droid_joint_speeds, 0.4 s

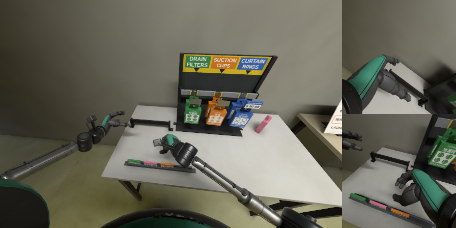R joints 17 22 -57 113 2 -62 77, 379 82 133, 2 49 -87, 100 -2 1, 23, tips 15 27 125, 24 66 126, 6 66 125, -10 41 66, -21 39 59. L joints -7 65 -22 104 138 12 -1, 509 309 189, 60 -71 -38, -76 -65 1, 96, tips 15 12 123, 24 -105 125, 6 -107 125, -10 -40 66, -21 -39 59. Torso joints 409. Base. Head 6 43. Camera 86 8 653, 72 7 -69, 10 -100 0

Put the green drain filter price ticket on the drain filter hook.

[-0.08, -0.51, -0.30, -0.54, -0.52, 0.11, 0.25, 0.75, 0.000, 0.000, 0.000, 0.000, 0.000, 0.000, 0.000, 0.000, 0.000, 0.000, 0.000, 0.000, 0.000, 0.000, 0.000, 0.01, 0.00, -0.01, 0.00, 0.01, 0.00, 0.00, 0.00, 0.000, 0.000, 0.000, 0.000, 0.000, 0.000, 0.000, 0.000, 0.000, 0.000, 0.000, 0.000, 0.000, 0.000, 0.000, -0.001, 0.000, 0.000, 0.000, 0.00, 0.00]
